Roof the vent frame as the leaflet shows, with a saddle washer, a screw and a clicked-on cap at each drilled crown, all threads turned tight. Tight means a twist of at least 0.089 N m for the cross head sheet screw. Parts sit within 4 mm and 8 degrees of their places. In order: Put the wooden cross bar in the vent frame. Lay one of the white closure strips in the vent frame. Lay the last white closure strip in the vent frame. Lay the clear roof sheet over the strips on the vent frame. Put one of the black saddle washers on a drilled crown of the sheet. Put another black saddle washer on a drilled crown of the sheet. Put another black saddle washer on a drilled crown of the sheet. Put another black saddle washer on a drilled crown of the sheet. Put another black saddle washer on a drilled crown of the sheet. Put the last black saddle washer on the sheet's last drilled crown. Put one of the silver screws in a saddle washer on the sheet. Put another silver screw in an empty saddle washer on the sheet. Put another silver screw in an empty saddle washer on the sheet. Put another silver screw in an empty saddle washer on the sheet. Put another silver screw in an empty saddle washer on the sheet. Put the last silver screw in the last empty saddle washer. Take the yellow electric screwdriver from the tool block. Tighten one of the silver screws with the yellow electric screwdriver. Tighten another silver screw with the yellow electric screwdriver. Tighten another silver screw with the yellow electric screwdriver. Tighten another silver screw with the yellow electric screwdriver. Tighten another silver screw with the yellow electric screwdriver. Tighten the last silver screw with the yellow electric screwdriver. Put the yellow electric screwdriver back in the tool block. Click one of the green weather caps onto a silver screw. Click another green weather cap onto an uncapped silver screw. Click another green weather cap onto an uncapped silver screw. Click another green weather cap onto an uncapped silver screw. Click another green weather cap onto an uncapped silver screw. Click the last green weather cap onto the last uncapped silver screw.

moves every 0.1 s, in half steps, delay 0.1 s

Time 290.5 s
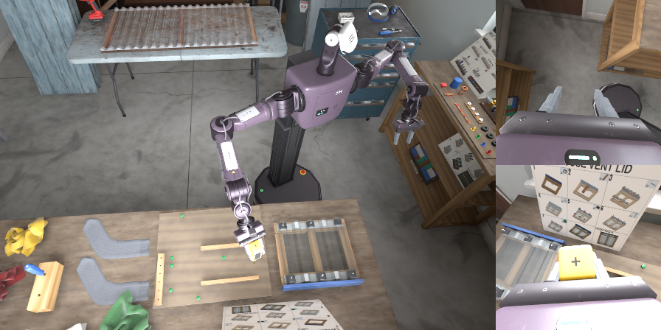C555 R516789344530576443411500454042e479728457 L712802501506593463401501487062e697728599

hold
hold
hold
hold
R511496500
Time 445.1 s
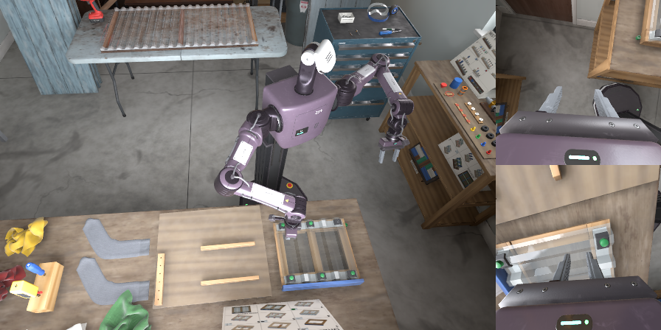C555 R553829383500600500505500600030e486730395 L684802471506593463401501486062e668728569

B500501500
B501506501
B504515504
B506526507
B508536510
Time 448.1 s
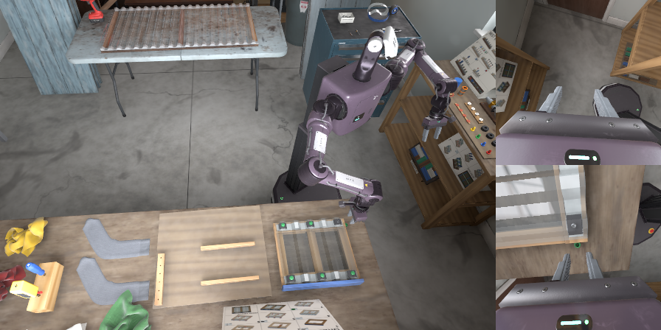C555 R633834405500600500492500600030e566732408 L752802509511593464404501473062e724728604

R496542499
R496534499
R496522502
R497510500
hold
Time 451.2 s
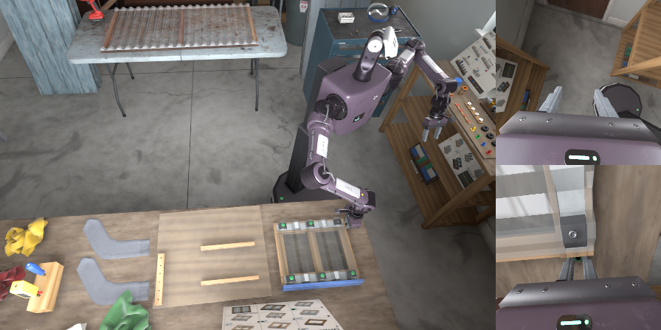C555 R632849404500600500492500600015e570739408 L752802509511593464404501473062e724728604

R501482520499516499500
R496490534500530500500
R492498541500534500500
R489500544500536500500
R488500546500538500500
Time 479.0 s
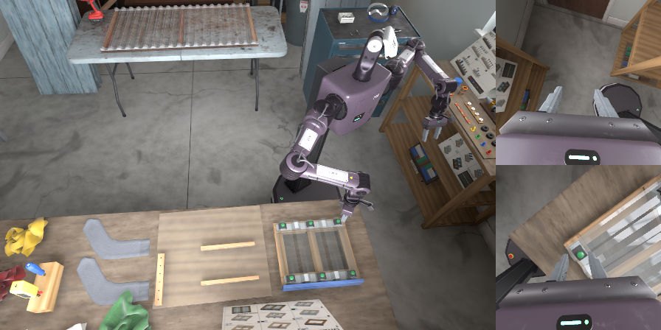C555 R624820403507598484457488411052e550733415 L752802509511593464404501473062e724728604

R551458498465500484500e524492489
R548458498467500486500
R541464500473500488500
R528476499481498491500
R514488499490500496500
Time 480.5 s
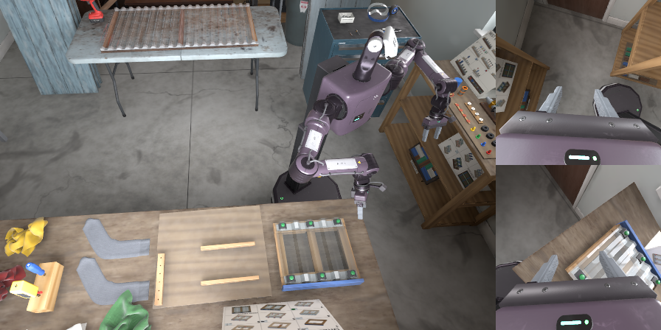C555 R639809402519587454454467418080e557732411 L752802509511593464404501473062e724728604

hold
hold
hold
hold
hold
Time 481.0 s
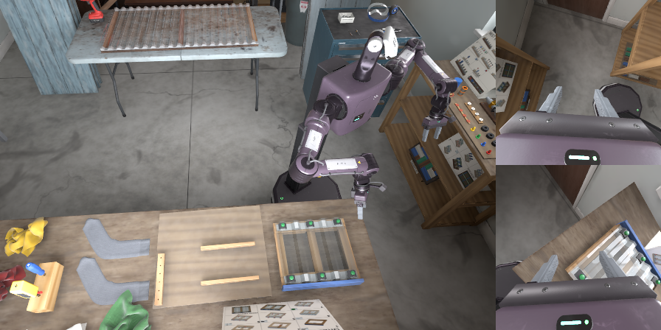C555 R639809402519587454454467418080e557732411 L752802509511593464404501473062e724728604

done
